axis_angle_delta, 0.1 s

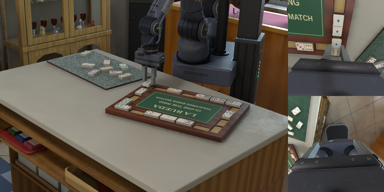R 309 3 316, 0 0 -100, 0 -100 0, 110. L 148 504 50, 0 -1 -100, 99 -13 0, 27. Base. Camera -447 2178 713, 32 -87 -38, -93 -35 3

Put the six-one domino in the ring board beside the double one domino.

right position: 0.0 0.0 0.0; rotation: 0.80 -0.60 0.00 0.1
left position: 0.0 0.0 -0.7; gripper: 1.5
